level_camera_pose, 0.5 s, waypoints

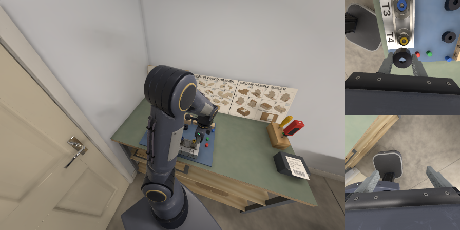R 503 401 -57, 0 100 0, 59 0 -80, 110. L 158 573 383, 0 100 0, 46 0 89, 41. Base. Head 54 45. Camera 1597, 0 71 71, 100 0 0
R626600236500600500559500420110 L539643346500600500546500589041 B500500500 E500500

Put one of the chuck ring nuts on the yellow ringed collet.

L535643348500600500450500586031 E499500
